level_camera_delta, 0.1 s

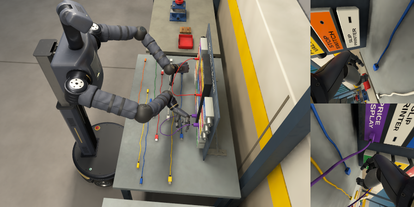R 162 1198 755, -6 57 -82, 100 0 -7, 16, tips 15 25 124, 16 69 126, 7 44 74, -10 41 65, -21 39 59. L 201 1199 1290, 3 58 82, -100 0 3, 16, tips 15 -25 124, 15 -69 125, 7 -43 74, -10 -40 66, -21 -39 60. Base. Camera 1260, 0 78 62, 100 0 0

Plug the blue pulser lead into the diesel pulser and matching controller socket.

R500502499500500500499t500500500i500500500m499499499r500500500l499500499 L500502500500501499500t500500500i500500500m500500500r500500500l500500500
